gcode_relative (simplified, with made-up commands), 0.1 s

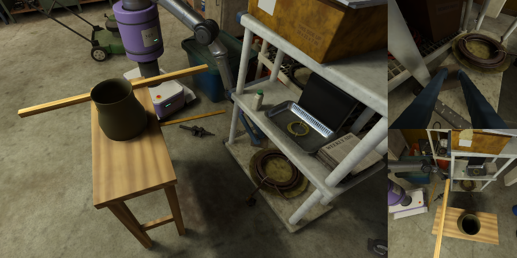R 968 296 83, 64 14 -76, 21 -98 0, 42. Camera 1433 -682 1351, -52 40 -76, 65 76 -4

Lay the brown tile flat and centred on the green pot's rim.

G91 G1 X-2.0 Y-3.4 Z0.0 A0.0 B0.1 C-2.3 S42.1
